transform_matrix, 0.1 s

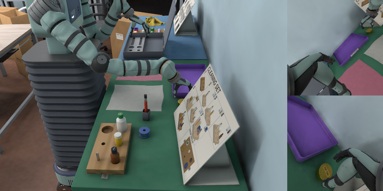R 611 -187 62, 0 0 -100, 97 26 0, 64, tips 13 1 104, 20 77 105, 6 78 105. L 374 157 255, 0 0 -100, -100 0 0, 81, tips 13 10 103, 18 -89 104, 3 -90 105. Base. Camera 522 -1267 763, -8 84 -54, 100 7 -4
right matrix: -0.258 0.966 -0.002 0.611 0.966 0.258 0.005 -0.187 0.005 0.000 -1.000 0.062; gripper: 0.064; thumb: 0.013 0.001 0.104; index: 0.020 0.077 0.105; middle: 0.006 0.078 0.105
left matrix: 0.001 -1.000 -0.002 0.374 -1.000 -0.001 0.001 0.157 -0.001 0.002 -1.000 0.255; gripper: 0.081; thumb: 0.013 0.010 0.103; index: 0.018 -0.089 0.104; middle: 0.003 -0.090 0.105
base: 0.000 0.000 0.000

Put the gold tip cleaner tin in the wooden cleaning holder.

right matrix: -0.257 0.966 0.001 0.612 0.966 0.257 0.004 -0.187 0.004 0.002 -1.000 0.059; gripper: 0.065; thumb: 0.013 0.000 0.104
left matrix: 0.000 -1.000 -0.003 0.374 -1.000 0.000 0.000 0.157 0.000 0.003 -1.000 0.255
